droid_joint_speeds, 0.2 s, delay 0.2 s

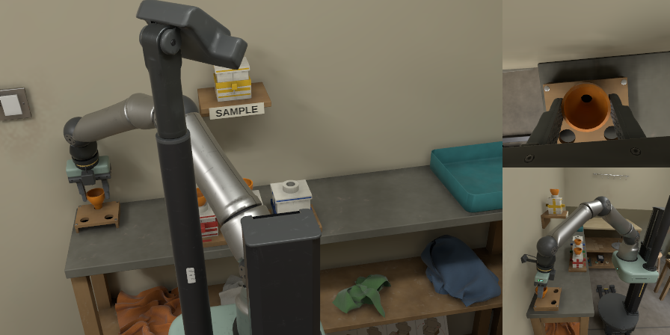R joints -26 49 24 69 -30 59 55, 589 402 69, 21 0 -98, 0 -100 0, 51. Torso joints 477. Base. Camera -904 127 936, 87 -10 -49, -14 -99 -6

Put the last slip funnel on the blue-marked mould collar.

[0.19, -0.62, 0.05, 0.91, 0.10, -0.29, 0.10, 0.62, 0.000, 0.000, 0.000, 0.00]
